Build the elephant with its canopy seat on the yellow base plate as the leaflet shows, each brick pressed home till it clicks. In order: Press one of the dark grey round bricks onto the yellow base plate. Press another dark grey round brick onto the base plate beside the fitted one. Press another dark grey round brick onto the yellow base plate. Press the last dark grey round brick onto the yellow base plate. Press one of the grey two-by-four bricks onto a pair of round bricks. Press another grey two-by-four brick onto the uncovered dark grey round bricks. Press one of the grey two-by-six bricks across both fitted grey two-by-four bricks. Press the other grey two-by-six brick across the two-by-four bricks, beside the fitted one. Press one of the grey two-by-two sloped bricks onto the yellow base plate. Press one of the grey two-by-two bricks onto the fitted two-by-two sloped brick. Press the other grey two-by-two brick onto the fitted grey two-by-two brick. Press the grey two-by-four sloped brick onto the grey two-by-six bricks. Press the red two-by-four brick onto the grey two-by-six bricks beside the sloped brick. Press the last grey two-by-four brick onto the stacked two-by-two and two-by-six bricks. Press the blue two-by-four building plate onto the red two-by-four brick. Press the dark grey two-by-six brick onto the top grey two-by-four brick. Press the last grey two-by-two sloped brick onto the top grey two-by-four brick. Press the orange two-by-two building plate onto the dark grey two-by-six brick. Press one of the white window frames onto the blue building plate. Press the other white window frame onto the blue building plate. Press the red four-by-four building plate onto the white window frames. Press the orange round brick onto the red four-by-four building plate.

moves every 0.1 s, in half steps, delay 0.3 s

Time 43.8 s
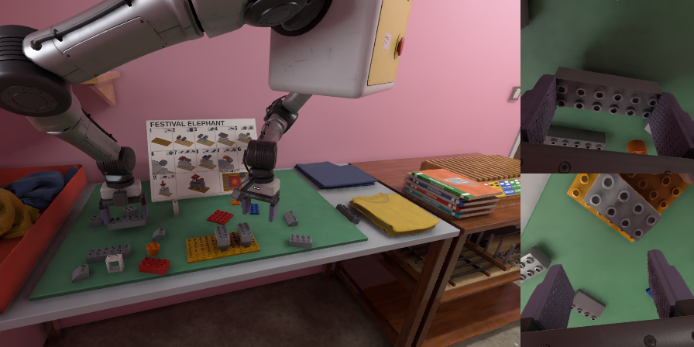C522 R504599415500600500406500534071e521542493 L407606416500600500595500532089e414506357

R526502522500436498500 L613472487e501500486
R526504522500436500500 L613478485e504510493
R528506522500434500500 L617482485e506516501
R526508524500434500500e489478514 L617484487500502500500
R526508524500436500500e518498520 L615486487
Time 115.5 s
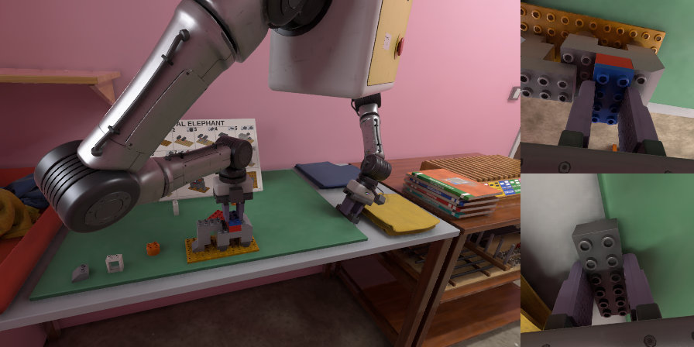C522 R581617450459590486414457473031e607524520 L485595403500600500595500531025e442541335

L500502500500500500510
L500502500500500500507
hold
hold
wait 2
R500490500 L502492500
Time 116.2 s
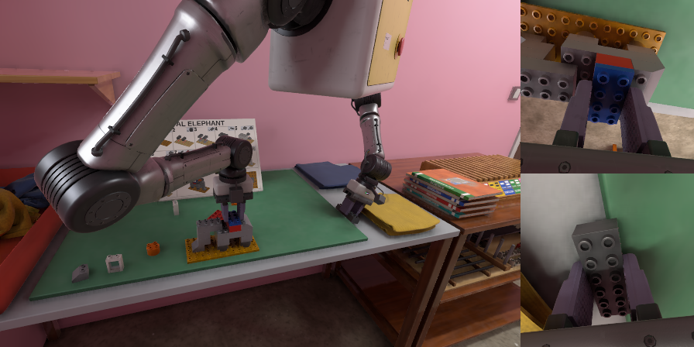C522 R581616450459590487414457473031e607524520 L485595403500600500595500531032e442541335

R500470500 L502470500
R489462496500500498500 L489464496500492500500
R468468485503500496500 L464476486500480500500
R437474471503500495500e465526499 L434490472500464500513e481464451
R411472457502500490500e444546493 L408496461500448500500e479450432
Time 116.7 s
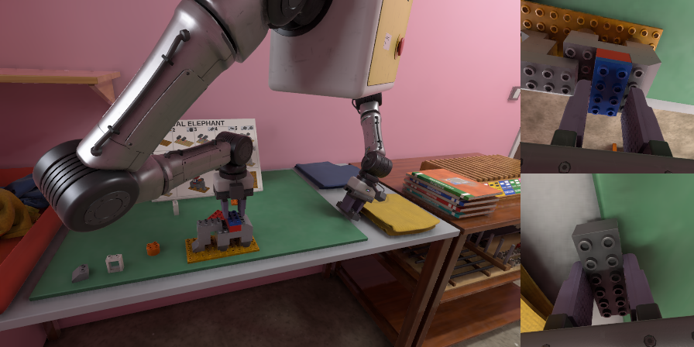C522 R581614450459590486414457473031e607523521 L485592403500600500595500531032e441540335

R396470452502500488500e431556486 L392498457500438500500
R394470451504500489500e421562478 L390500457500436500500
R396470450504498489500e412564472 L392506457500436500500
R396470452504498489500e405564464 L392514457500436500500
R394470451504500489500e400560459 L392520457500436500500
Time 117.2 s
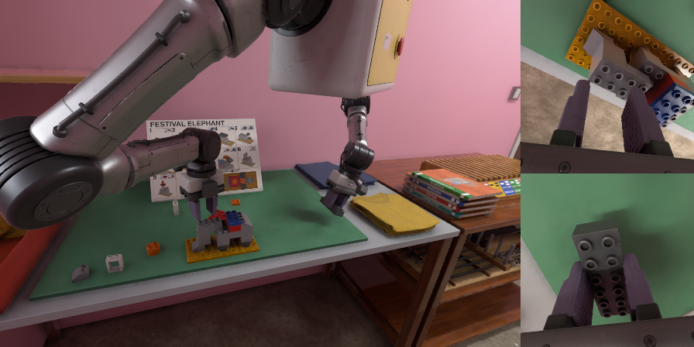C522 R561605440467594489411465472031e598530520 L464589395500600500574500568038e437530321

R394470451504500489500e396554452 L392524457500436500500
R394470449502500488500e392546447 L390528457500436502500
R394472451502500488500e391538443 L391530455500438502500
R394474451504500489500e392528439 L392530457500438500500
R396474452504500489500e393520435 L392532457500438500500
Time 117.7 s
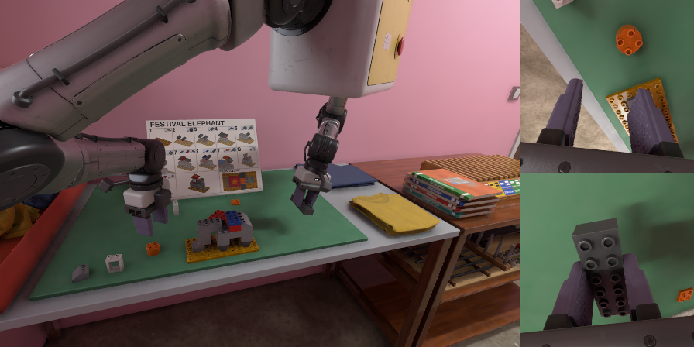C522 R533597427477597493408476470031e572546510 L436593384501600500523500597045e436519308

R396476452504500489500 L398534461500440502500
R394476451504500489500 L407534464500444502500
R394478451502500488500 L426530470500456500500
R392486451502500488500 L451522480500472500500
R398496452504500489500 L473514490500484502500
